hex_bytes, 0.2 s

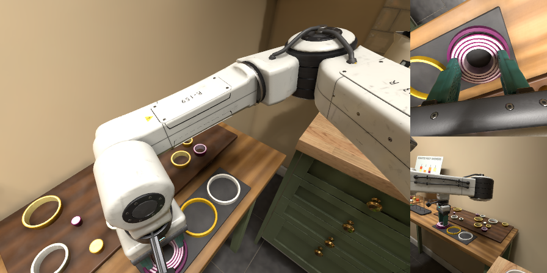R -81 425 132, 0 100 0, -82 0 -57, 54. Base. Camera 460, 0 69 72, 100 0 0

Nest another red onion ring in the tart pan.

78B77E72480080080085B800800800
